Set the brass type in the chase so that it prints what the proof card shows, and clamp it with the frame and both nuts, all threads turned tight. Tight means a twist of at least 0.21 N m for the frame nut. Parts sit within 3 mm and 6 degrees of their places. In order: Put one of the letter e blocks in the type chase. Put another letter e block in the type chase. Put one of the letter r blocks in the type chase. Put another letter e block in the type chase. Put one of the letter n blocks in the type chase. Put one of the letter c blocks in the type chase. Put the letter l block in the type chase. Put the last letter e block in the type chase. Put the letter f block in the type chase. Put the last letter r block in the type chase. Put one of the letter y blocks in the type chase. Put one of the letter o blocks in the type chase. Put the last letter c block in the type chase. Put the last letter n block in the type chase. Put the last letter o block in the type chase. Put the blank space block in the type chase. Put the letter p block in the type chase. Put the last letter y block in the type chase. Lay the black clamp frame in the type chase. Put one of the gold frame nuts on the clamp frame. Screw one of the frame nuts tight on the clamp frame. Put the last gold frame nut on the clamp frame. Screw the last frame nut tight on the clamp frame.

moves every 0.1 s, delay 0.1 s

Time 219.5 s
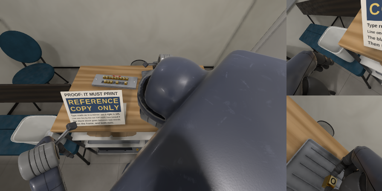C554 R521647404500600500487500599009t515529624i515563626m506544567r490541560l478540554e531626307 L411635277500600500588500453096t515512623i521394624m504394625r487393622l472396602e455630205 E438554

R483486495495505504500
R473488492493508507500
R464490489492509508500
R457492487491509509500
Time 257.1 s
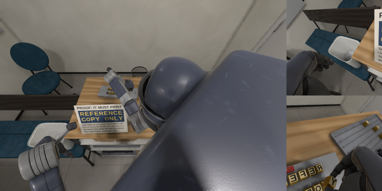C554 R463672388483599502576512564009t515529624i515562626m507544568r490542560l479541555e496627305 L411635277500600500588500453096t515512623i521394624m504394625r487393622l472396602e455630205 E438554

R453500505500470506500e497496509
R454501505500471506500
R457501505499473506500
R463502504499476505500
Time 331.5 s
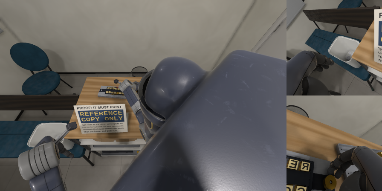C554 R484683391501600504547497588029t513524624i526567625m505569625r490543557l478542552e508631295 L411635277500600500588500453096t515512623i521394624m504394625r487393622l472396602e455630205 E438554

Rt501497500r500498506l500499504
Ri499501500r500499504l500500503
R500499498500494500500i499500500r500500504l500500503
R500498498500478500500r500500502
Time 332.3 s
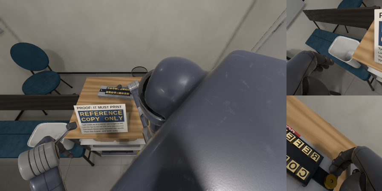C554 R484683391500600503496497600038t514520624i524573625m506573625r490541565l478540559e511632290 L411635277500600500588500453096t515512623i521394624m504394625r487393622l472396602e455630205 E438554

R500499500501492500500r500499501
Rl500499501
hold
R501499498t501503500i500498500m500497500
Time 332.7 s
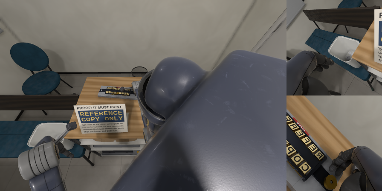C554 R484683391500600503482497598038t514520624i524573625m506573625r490540566l479539560e512632289 L411635277500600500588500453096t515512623i521394624m504394625r487393622l472396602e455630205 E438554

Rt501505500i500496500m500496500
Rm500496500
R501499499500503500500t500504500i500496500m500496500
R500499499500507500500t500504500i500496500m500496500
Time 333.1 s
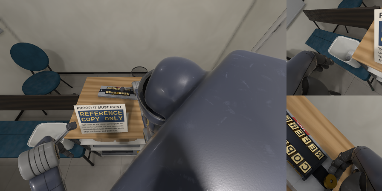C554 R484683391500600503483497598030t515525624i524570625m506569625r490540566l479539560e512632289 L411635277500600500588500453096t515512623i521394624m504394625r487393622l472396602e455630205 E438554

R500499499500509501500i500496500m500496500
R500499499500509501500t500504500i500496500m500496500
R500499499500509500500t500499500i500496500m500496500
R500499499500509500500i500496500m501500500
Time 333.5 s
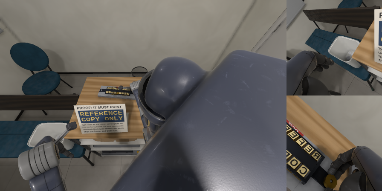C554 R484683391500600503496497600023t515527624i524565625m506564625r490540566l479539560e512632289 L411635277500600500588500453096t515512623i521394624m504394625r487393622l472396602e455630205 E438554

R500500499500509500500t501509498i499497499m500497499l500500499
R500500498500509500500t502520494i498493497m500492496r500500497l501500497
R500499498500509500500t502522494i498492497m499491496
R501499499500509500500t502518495r500500497l501501497
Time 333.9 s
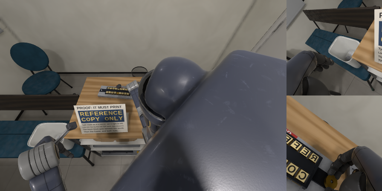C554 R484683391500600503512497599020t514529624i523563625m507564625r490540564l479539558e511632290 L411635277500600500588500453096t515512623i521394624m504394625r487393622l472396602e455630205 E438554

R501499499500509500500i499492498m499490496r500500497l501501497
R502499499500509500500t504520494i499491498m500489496r500500497
R502499499500509501500t505522493i499490497m500487495r500500497l500500498
R501499499500509500500t506525491i498489496m499486494r500500497l500500498
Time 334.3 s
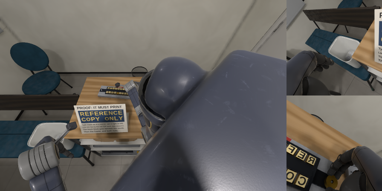C554 R484683391500600503523497597019t513529624i524562625m507564625r490540561l479540555e511632291 L411635277500600500588500453096t515512623i521394624m504394625r487393622l472396602e455630205 E438554

R501499499500506500500l500500498
Rr500501498l500501498
hold
hold
R502499499501504500500r499501499l500501499
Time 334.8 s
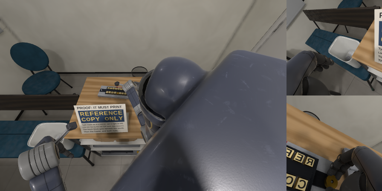C554 R484683391500600503530497595018t513530624i524562625m505563625r491541558l479540552e510632292 L411635277500600500588500453096t515512623i521394624m504394625r487393622l472396602e455630205 E438554

R502499499501508500500e501499506
R501499499500510500500
R502499500500510500500t507524491r500502499
R502499499500510500500
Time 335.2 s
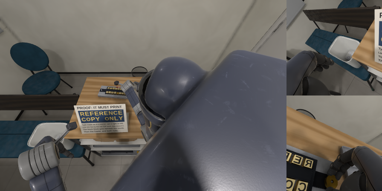C554 R484683391500600504539497592018t512530624i524562625m505563625r490541557l478541551e510631294 L411635277500600500588500453096t515512623i521394624m504394625r487393622l472396602e455630205 E438554

R502499499500510500500t509525491
R502499499500510500500
R502499499500510500500
R503499499500510501500
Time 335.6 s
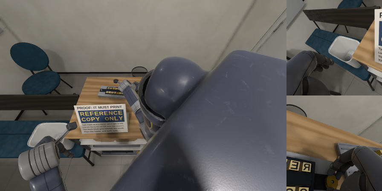C554 R484683391501600504551497586017t511530623i525562624m505563625r490543556l478541551e509631296 L411635277500600500588500453096t515512623i521394624m504394625r487393622l472396602e455630205 E438554

R503499499500509501500t511525491i497489496
R503499499500506500500
R501499499
Rm500491496
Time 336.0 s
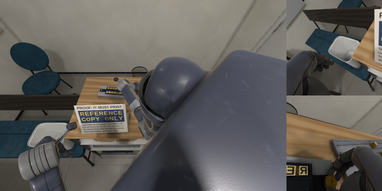C554 R484683391500600503561497579017t513530624i524563625m505561624r490543556l478541551e507630299 L411635277500600500588500453096t515512623i521394624m504394625r487393622l472396602e455630205 E438554

hold
Rt507519494i498490497m500493497
Rt503507498i499497499m500498499
Rt500499500i500501500m500501500
Rt500498500i500502500m500502500
Rt501497500i500503500m500503500
Rt501497500i500504500m500504500
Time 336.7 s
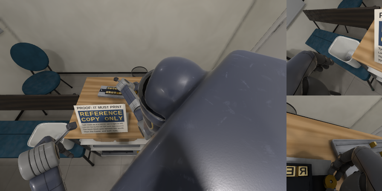C554 R484683391500600504561497579021t512527624i524564625m505562624r490543556l478541551e507630299 L411635277500600500588500453096t515512623i521394624m504394625r487393622l472396602e455630205 E438554

Rt502493500i500507500m500508500r500498503l500500503
Rm501508501r500498506l500499503
Rt502496501r500499504l501497504
Rr500500502l501498505
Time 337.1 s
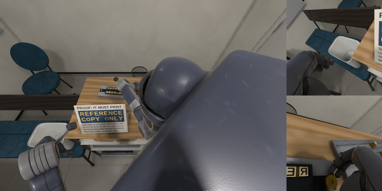C554 R484683391500600504561497579036t514520624i524572625m506571625r490541560l478541554e507630299 L411635277500600500588500453096t515512623i521394624m504394625r487393622l472396602e455630205 E438554

R501499499500497500500t501501500r500500502l500500503
R501498498500484500500i500501501m500501500l500500503
R500497498500469499500r500500502
R500497498500462499500r500500502
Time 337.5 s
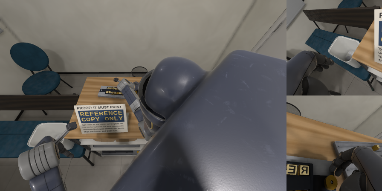C554 R484683391500600503547497588037t515521624i524573625m506573625r490541563l478539558e510631294 L411635277500600500588500453096t515512623i521394624m504394625r487393622l472396602e455630205 E438554

R501498499500462499500r500500502l500500501
R501499499500462499500r500500502
R500499499501463499500
R501500499501463499500r500499501
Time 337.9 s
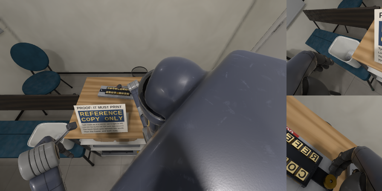C554 R484682391500600502497498600037t515521624i524573626m506573625r490541565l478539559e512632290 L411635277500600500588500453096t515512623i521394624m504394625r487393622l472396602e455630205 E438554

R501500499500464499500
R501499499500476500500
R500499499501490500500
hold
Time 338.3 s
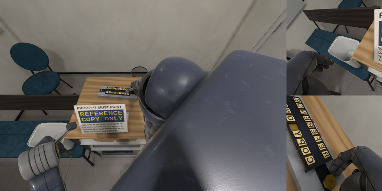C554 R484683391500600503450497587037t515521624i524573626m506573625r490540566l478539559e513632292 L411635277500600500588500453096t515512623i521394624m504394625r487393622l472396602e455630205 E438554

hold
hold
hold
R501500499
R501501499
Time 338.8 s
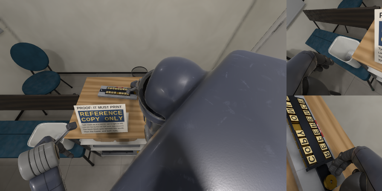C554 R484683391500600504450497586037t515521624i524573626m506573625r490540566l478539559e513632292 L411635277500600500588500453096t515512623i521394624m504394625r487393622l472396602e455630205 E438554

hold
hold
R500500499499500500500t500504500i500493499m500495500
R500500499499501500500
R500500498500504500500t500504500i500494500m500495500
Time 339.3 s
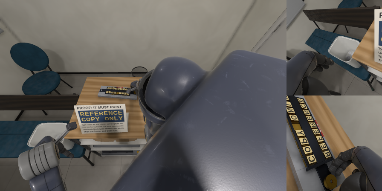C554 R484683391500600503450497586036t515522624i524572626m506572625r490540566l478539559e513632292 L411635277500600500588500453096t515512623i521394624m504394625r487393622l472396602e455630205 E438554

R500499498500507500500t500503500i500496500m500495500
R501499498500509500500t500503500i500496500m500495500
R501500499500509500500t500503500i500494500m500495500
R500500499500509500500t500504500i499500500m500500499
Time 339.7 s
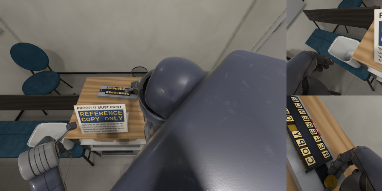C554 R484683391500600503458497591024t515526624i524565625m506566625r490540566l478539559e513632291 L411635277500600500588500453096t515512623i521394624m504394625r487393622l472396602e455630205 E438554

R501500499500509500500t500499500i499499500m500499500
R501500498500509500500t501510498i499495499m500494498r500500499l501500499
R501500499500509500500t503521494i498488497m499488496r500500497l501500497
R501500499500509500500t504529489i498484494m499485493
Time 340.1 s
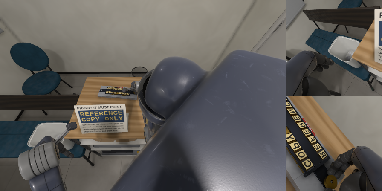C554 R484683391500600503471497596022t515528624i524564626m506565625r490540566l478539559e512632290 L411635277500600500588500453096t515512623i521394624m504394625r487393622l472396602e455630205 E438554

R501500499500509500500m499487494r500500497l501500497
R501500499500509500500t505529489i497484494m500486494r500500497l501501498
R501500499500509500500l501501498
R500500499500510500500r500500497l500500498
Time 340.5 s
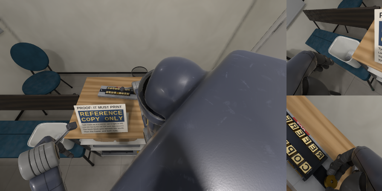C554 R484683391500600503484497599018t513530624i525563625m506562625r490540562l479539556e512632289 L411635277500600500588500453096t515512623i521394624m504394625r487393622l472396602e455630205 E438554

R500500499500509500500
R501500499500505500500t508528489r500501497l500500498
hold
Rt510529489l500501498
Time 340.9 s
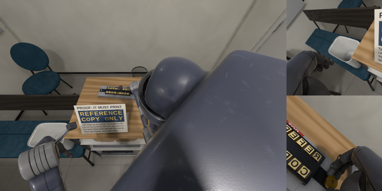C554 R484683391500600503496497600018t511530624i524562625m507563625r490540559l479539553e512632289 L411635277500600500588500453096t515512623i521394624m504394625r487393622l472396602e455630205 E438554

hold
R501500499500501500500t511529489r499501499l500501499
R501500499500504501500
R500500499500508501500
R500500499500510500500r500501499l500501499
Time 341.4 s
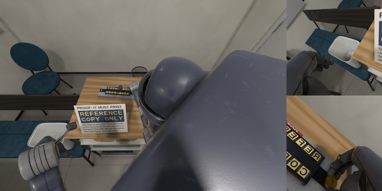C554 R484683391500600503498497600018t512530624i524562625m507563625r490541557l478541551e512632289 L411635277500600500588500453096t515512623i521394624m504394625r487393622l472396602e455630205 E438554

R500500499500510500500
R500500499500509500500t512529488r500501499l500501500
R500500499500509500500
R500500499500510500500t514529488r500501500e502500505
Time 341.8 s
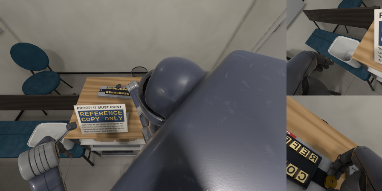C554 R484683391500600503512497599017t510530624i524562625m507563625r490542556l478542551e511632290 L411635277500600500588500453096t515512623i521394624m504394625r487393622l472396602e455630205 E438554

R500500499500510501500
R500500499500510501500t516529488
R500500499500509500500
R500500499500506500500t518529488i497484495m498485494
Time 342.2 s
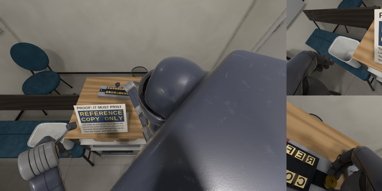C554 R484683391500600503527497596017t509530623i525562625m507563625r490543556l478542551e511632292 L411635277500600500588500453096t515512623i521394624m504394625r487393622l472396602e455630205 E438554

Ri496482494m499488495
R498500500
Ri495480492m500491496
Rt512522492i496485495m500493497
Rt505508498i499495498m500498499
Rt500499500i500501500m500501500
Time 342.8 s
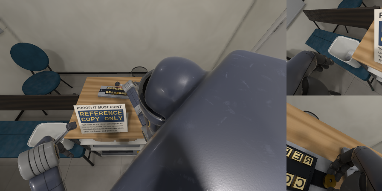C554 R484683391501600503530497595016t511531623i525563626m506559624r490543556l478542551e511632293 L411635277500600500588500453096t515512623i521394624m504394625r487393622l472396602e455630206 E438554

Rt501498500i500503500m500502500
Rt501497500i500504500m500503500
Rt502497500i500504500m500504500
Rt504491500i499508500m500513501r500498503l501498503
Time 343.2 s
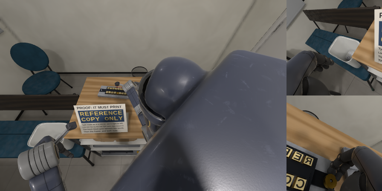C554 R484683391501600503531497595022t510527623i525567626m505561624r490543556l478542551e511632293 L411635277500600500588500453096t515512623i521394624m504394625r487393622l472396602e455630205 E438554

Rt504492501i499506500m501514502r500497504l500499503
Rt503496501m501514502r500498506l500499504
Rm501505501l500499502
R501499499500498500500t502500501i499500500m500499500l501498504
